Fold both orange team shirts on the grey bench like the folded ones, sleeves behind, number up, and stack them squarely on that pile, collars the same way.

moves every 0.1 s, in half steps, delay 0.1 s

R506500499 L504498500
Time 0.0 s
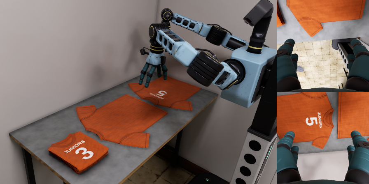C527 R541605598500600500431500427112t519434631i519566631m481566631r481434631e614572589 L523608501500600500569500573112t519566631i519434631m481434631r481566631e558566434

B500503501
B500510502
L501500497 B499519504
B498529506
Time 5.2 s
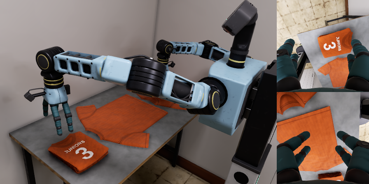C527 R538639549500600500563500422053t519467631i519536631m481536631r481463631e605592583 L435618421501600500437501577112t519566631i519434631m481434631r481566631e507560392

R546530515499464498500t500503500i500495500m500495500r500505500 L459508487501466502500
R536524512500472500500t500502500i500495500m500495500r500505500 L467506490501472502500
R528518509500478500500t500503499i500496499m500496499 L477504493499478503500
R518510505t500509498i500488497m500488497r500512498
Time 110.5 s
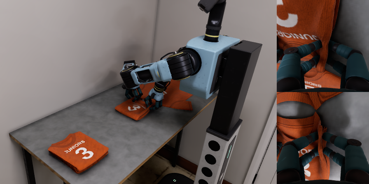C527 R530680561481597515576524440002t519487626i519506624m481507625r481489626e580612616 L505680580520597485423525559002t519511626i519493624m481490626r481508625e498612513

R500502500504500505500t500502501i500500502m500498501r500506500 L505502496496500495500t500499502i500502501m500506499r500496500
R500504500505500506500t500503500i500498501m500497500 L503504497495500494500t500506503i500493504m500495503r500505503
R498504501505500506500t500502500i500499501m500498500r500504499 L503502497495500494500t500502502i500499502m500501501r500499501
R498502501505500506500t500504499i500496499m500495499r500507498 L503502497495500494500t500498500i500504500m500506499r500494499
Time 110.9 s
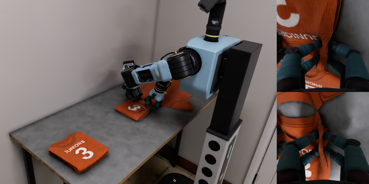C527 R530680561478596517576528441004t519487628i519508627m481508627r481489628e580612616 L505680580523596483424528558004t519512628i519492627m481489628r481510627e499612514

R498502501505500506500i500496499 L505502496t500495499i500508498m500508498r500492498
R498502501t500509497i500489495m500488495r500514494 L505502496498500495500t500490496i500514494m500515493r500485494
R498502501505500506500t500511496i500485493m500484493r500518492 L505502496495500494500t500489496i500516493m500518492r500483492
R496502502t500518491i500476485m500475484r500528483 L505502496495500494500t500483492i500524486m500526485r500475485
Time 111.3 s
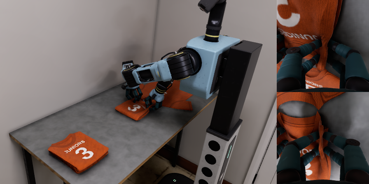C527 R530680561474595519575532442003t519488628i519507627m481508628r481490628e580613616 L506680580526595481425532557004t519512629i519492628m481490629r481509628e500612516

R497502503505500506500t500521489i500473482m500472481r500531480 L505502496495500494500t500483492r500474485
R497502503505500506500t500523487i500470479m500469478r500534476 L505502496496502495500t500478488i500531478m500533477r500467478
R499502503505500506500t500524487i500470478m500468477 L505502496496500495500t500477486i500532476m500535475r500466475
R498504501505500506500r500534475 L505502496495500494500t500476486i500533475m500535474r500466475
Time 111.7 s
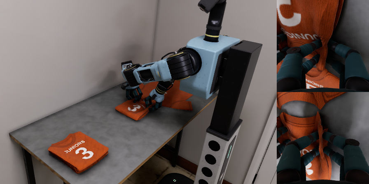C527 R529680562471593522574536443002t518489629i519506627m481508627r481490629e580613615 L506681579529593478426536556002t519511629i519493628m481490629r481508628e501611517

R498502501505500506500t500524486 L505502496495500494500
Ri500469477 L505502496
R498502501
R498502501 L503502497499500498500
